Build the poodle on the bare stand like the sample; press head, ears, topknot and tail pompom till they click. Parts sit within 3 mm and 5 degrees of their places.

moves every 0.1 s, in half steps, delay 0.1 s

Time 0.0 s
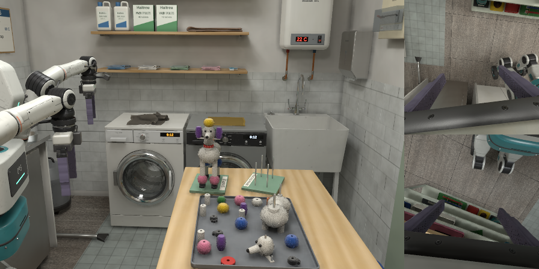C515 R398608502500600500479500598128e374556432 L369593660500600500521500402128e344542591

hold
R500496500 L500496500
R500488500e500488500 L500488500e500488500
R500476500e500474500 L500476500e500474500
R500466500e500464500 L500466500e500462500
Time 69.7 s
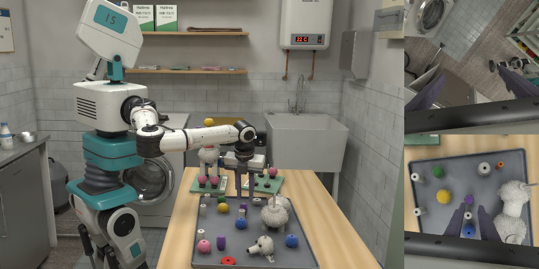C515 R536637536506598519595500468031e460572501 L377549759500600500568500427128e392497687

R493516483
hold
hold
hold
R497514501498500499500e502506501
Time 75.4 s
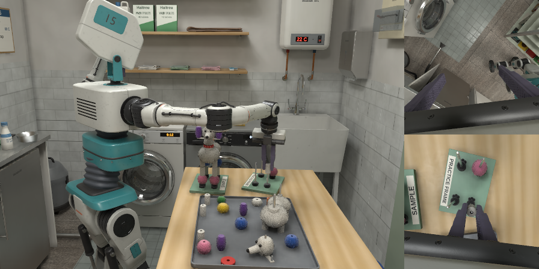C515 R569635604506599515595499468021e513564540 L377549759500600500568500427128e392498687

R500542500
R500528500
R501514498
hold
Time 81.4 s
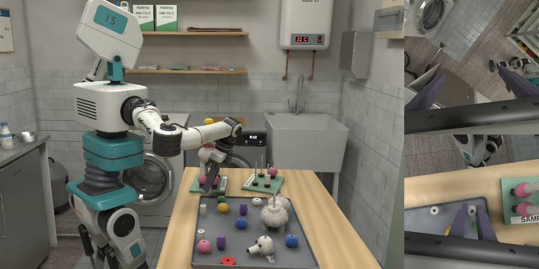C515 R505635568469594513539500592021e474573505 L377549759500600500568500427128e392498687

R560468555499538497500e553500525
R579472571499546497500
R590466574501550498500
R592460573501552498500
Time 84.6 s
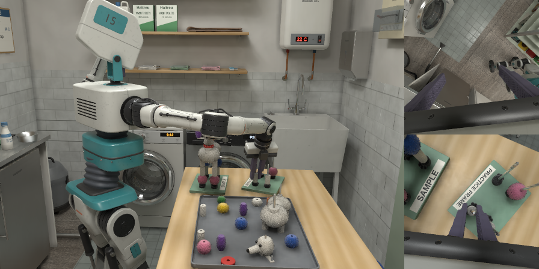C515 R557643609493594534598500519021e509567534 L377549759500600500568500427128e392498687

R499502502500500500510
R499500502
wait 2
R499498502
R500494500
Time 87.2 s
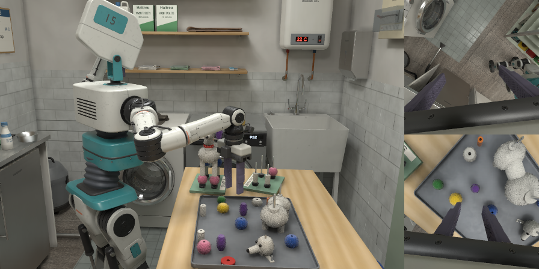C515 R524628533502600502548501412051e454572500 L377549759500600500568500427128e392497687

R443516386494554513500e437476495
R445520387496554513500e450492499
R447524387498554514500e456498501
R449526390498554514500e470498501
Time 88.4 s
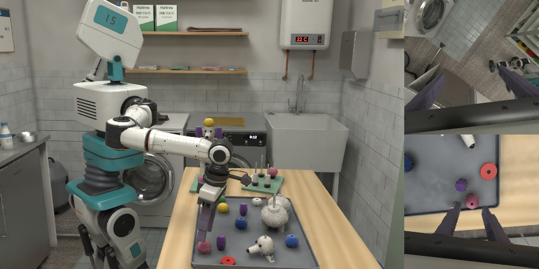C515 R501640485483598506467501406051e439566499 L377549759500600500568500427128e392498687

R500504500
R504516499
R507532498498498499500
R504544499
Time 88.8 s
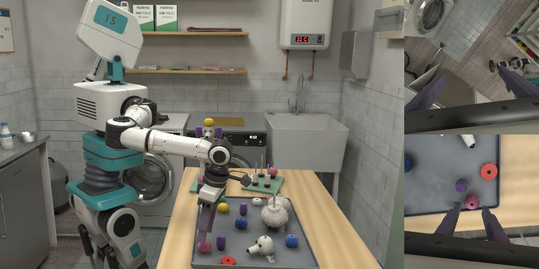C515 R501642485484598506468500405051e440567499 L377549759500600500568500427128e392498687

R502546501
R500538500
R500526500e502518501
R501512498
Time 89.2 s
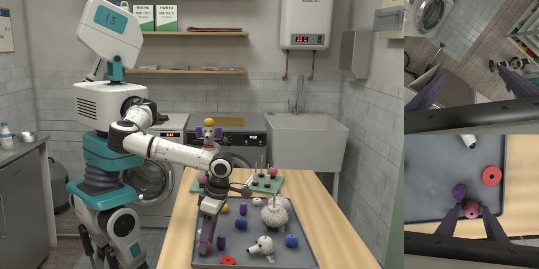C515 R502651485483598505468500405051e441570499 L377549759500600500568500427128e392498687

R498504499
hold
R500500500500500500475
hold
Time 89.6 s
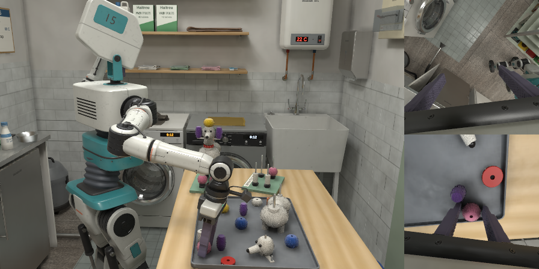C515 R501652484484599505468500405051e441571499 L377549759500600500568500427128e392498687

hold
hold
hold
hold
hold
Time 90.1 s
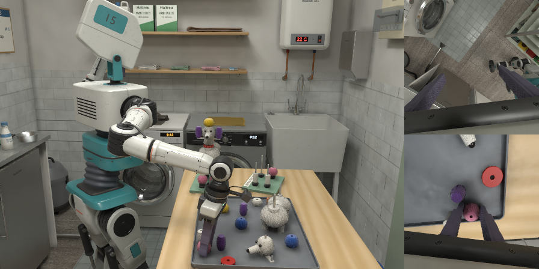C515 R501652484484599505468500405034e441571499 L377549759500600500568500427128e392498687

hold
hold
hold
R500474500
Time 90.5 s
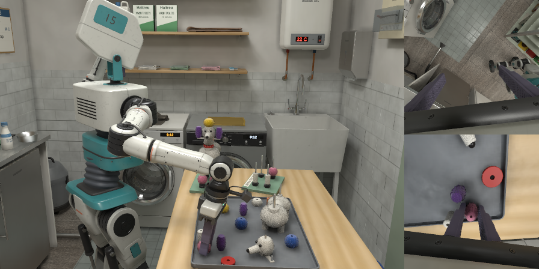C515 R502652485484599505468500405029e441571499 L377549759500600500568500427128e392498687

R500448500
R499438504
R501440509501500503500
R511450531502502507500e517488499
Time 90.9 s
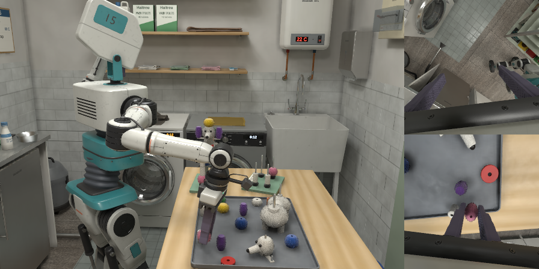C515 R502640485483598505468500405029e440565499 L377549759500600500568500427128e392498687

R520464557503502509500e532486499
R529480587505502512500e544470501
R536492607504502514500
R540500619504504514500
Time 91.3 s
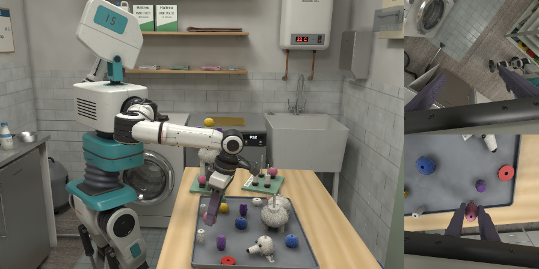C515 R508634503475597508467499406029e450560500 L377549759500600500568500427128e392498687

R543504623507506513500
R545498623507506511500e576510513
R545490623506506508500e576512518
R544482621504508508500e579512523
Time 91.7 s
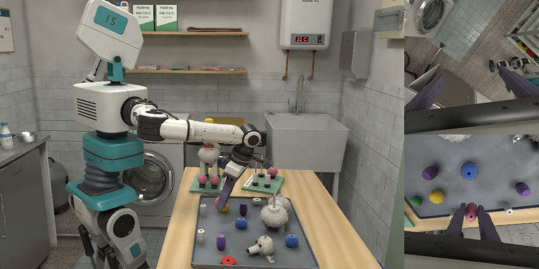C515 R517634530468594512463499407029e467562503 L378549759500600500568500427128e392499687

R545474619504508508500e583510530
R547468617505510506500e578514533
R546462615503510503500
R546454613502510501500
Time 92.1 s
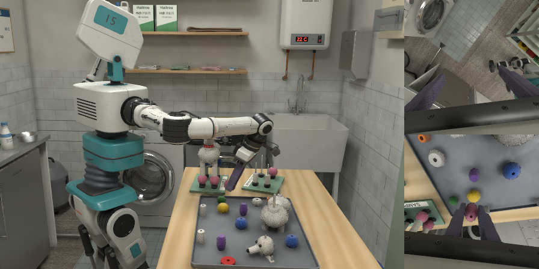C515 R527627555464592517457499410029e484564510 L378549759500600500568500427128e392498687

R547454611500510500500
R549454612501512498500
R551456612499514497500
R553458611499514496500
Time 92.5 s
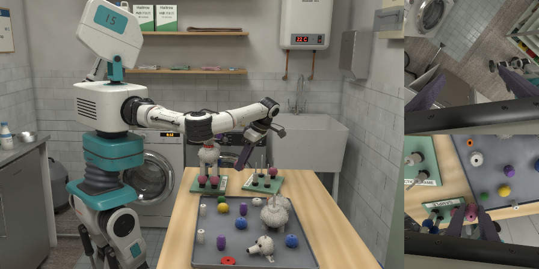C515 R538617580466592519449499414029e501566523 L378549759500600500568500427128e392498687

R555462612498514493500
R560464611496514492500e562490589 Le499500502
R562468611495514490500e558482598
R563472612493516487500e549480603
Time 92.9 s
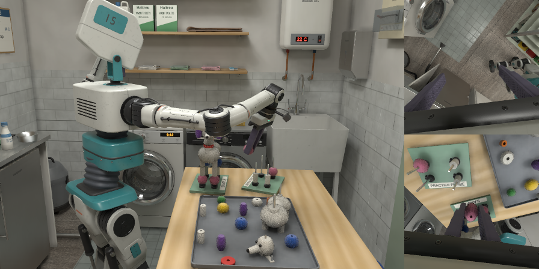C515 R550609604473594519440499420029e515564543 L378549759500600500568500427128e392498687

R562482610491518489500e539480609
R561500601491516489500
R557520591493516487500
R546544569493514489500
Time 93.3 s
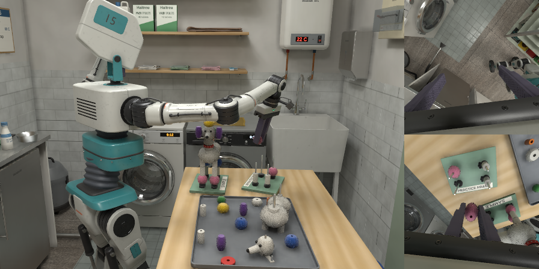C515 R563608627482597516431499428029e522560567 L377549759500600500568500427128e392498687

R531560543492512491500
R519560521494510492500
R508548507498508493500
R503526499
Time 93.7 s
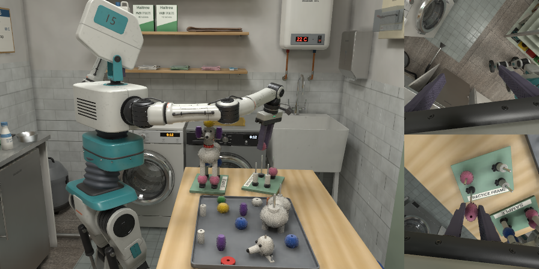C515 R567620633488599512425500433029e522564572 L378549759500600500568500427128e392498687

R501508498
hold
hold
R500510500499500502500
R503520499
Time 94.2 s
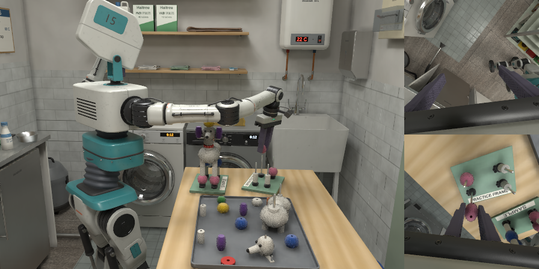C515 R568621633489599513425500434029e522565572 L377549759500600500568500427128e392498687

R503522499
R500520500
R498526499
R499544497
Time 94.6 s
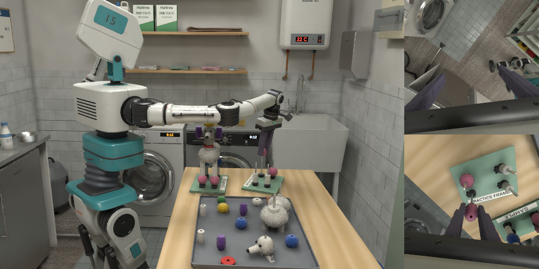C515 R568624633489598513425500434031e522566572 L377549759500600500568500427128e392498687

R498560499497500501500
R498566499
R498564499
R498558499
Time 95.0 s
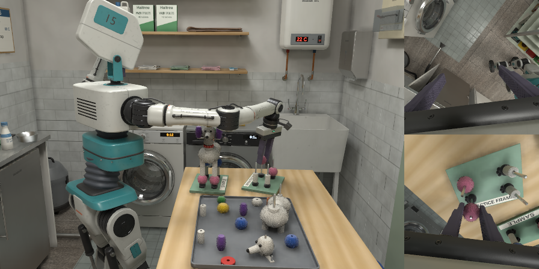C515 R568637633488599512425499434037e522572572 L377549759500600500568500427128e392498687

R498544499
R498530499
R498516499
hold
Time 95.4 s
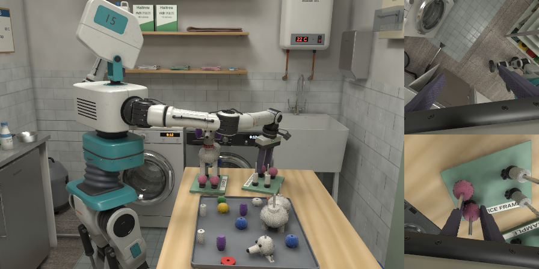C515 R568646633488599512425499434039e522574572 L378549759500600500568500427128e392498687

hold
R500500500500500500500
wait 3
R500500500500500500511
R498500499
hold
hold
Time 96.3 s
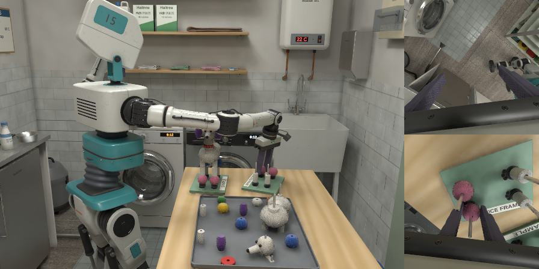C515 R568646633488599512425499434051e522574572 L378549759500600500568500427128e392498687

hold
hold
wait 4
R500490500
R500468500
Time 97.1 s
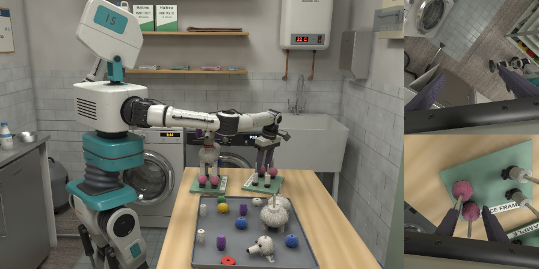C515 R568646633488599512425499434051e522574572 L377549759500600500568500427128e392498687

R500442500
R500420500
R500414500
R501424496
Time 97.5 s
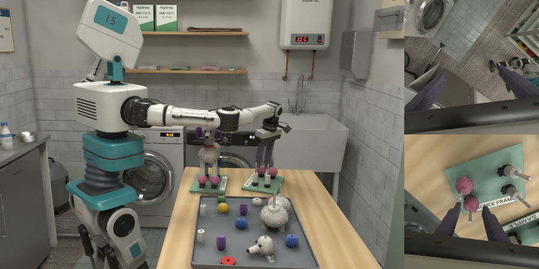C515 R568632633489599513425500434051e522568571 L377549759500600500568500427128e392498687

R501440484496500499500
R502454459495498496500
R503466430493496496500
R502478400492496493500
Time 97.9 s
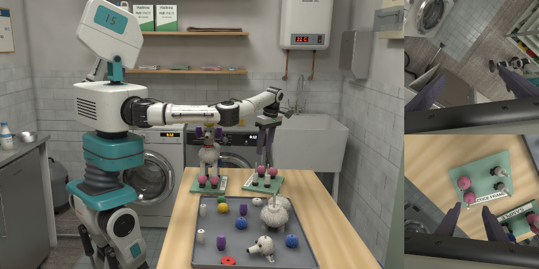C515 R568619627491599510425500433051e522564566 L377549759500600500568500427128e392498687

R503486382490496493500
R504492373490496493500
R506496372492496493500
R511496371492496491500
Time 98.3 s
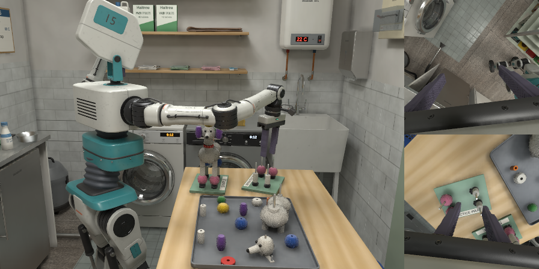C515 R569617601496600503427499431051e516564546 L377549759500600500568500427128e392498687

R513496372492494493500
R517494373492494493500
R520494374492494493500
R522494375492494493500
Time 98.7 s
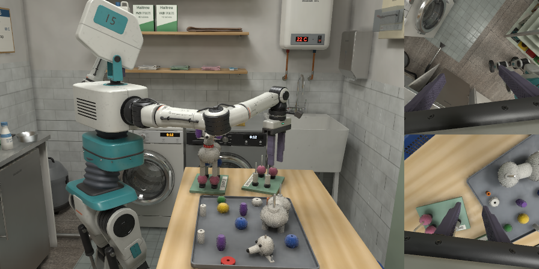C515 R572615573502600498430500428051e509565533 L377549759500600500568500427128e392498687

R520496374494494494500
R517502373494494494500
R510510373494494494500
R501518375495492494500
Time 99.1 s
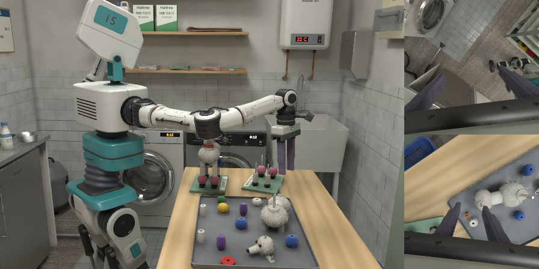C515 R576615545507600493434500425051e502565524 L377549759500600500568500427128e392498687

R493526376495492496500
R485534380495492496500e456506459
R479540385497492495500e453510462 Le500502500
R476546388497492495500e454508467
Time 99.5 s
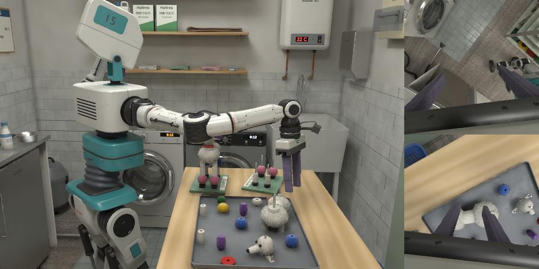C515 R574622518510599491439499421051e492567515 L378549759500600500568500427128e392498687

R476552394497492497500e460504475
R478554409497494497500e471506480
R483550434499494497500e479508487
R490542459
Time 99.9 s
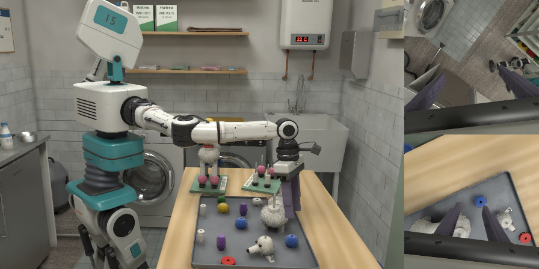C515 R569633497513599490443499418051e485568510 L377549759500600500568500427128e392498687

R496532480498498499500
R500516494
R500504500
hold
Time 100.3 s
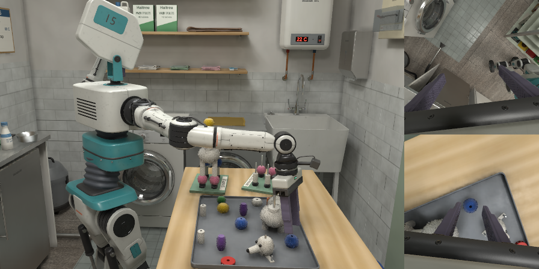C515 R568639493514598490444499417051e485568510 L378549759500600500568500427128e392498687

hold
R502516501501500498500
R504534501
R503546499
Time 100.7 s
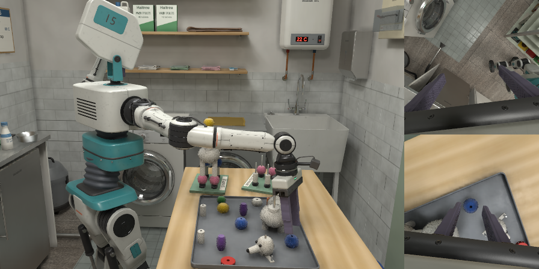C515 R568641493515598490444500417051e485568510 L377549759500600500568500427128e392498687

R502550501
R500542500
R500528500
R500512500
